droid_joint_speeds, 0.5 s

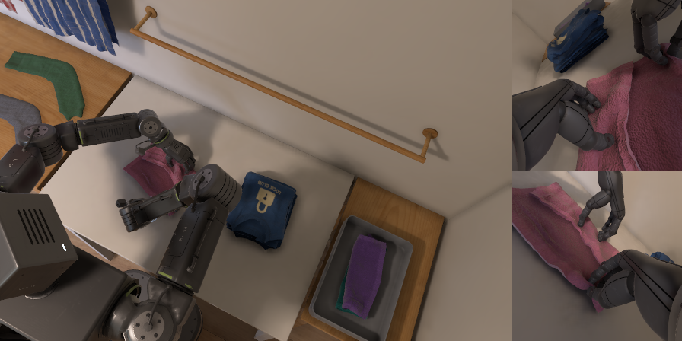R joints 93 -2 -134 116 43 -81 147, 385 11 818, 5 -1 -100, 98 -18 5, 0, tips 15 37 102, 20 51 105, 3 48 104, -11 45 102, -23 46 92. L joints 59 28 -76 73 96 -59 -50, 522 48 818, -10 0 -99, -9 100 1, 43, tips 13 -11 104, 18 -68 106, 3 -67 105, -11 -68 102, -23 -69 92. Torso joints 731. Base. Camera 94 -347 1999, 41 12 -90, 44 -90 8

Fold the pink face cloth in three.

[0.03, -0.05, -0.01, -0.04, 0.10, 0.01, 0.08, 1.00, 0.000, 0.000, 0.000, 0.000, 0.000, 0.000, 0.000, 0.000, 0.000, 0.000, 0.000, 0.000, 0.000, 0.000, 0.000, 0.05, 0.27, -0.04, 0.52, -0.39, 0.24, 0.66, 0.46, 0.000, 0.000, 0.000, 0.000, 0.000, 0.000, 0.000, 0.000, 0.000, 0.000, 0.000, 0.000, 0.000, 0.000, 0.000, 0.000, 0.000, 0.000, 0.000]
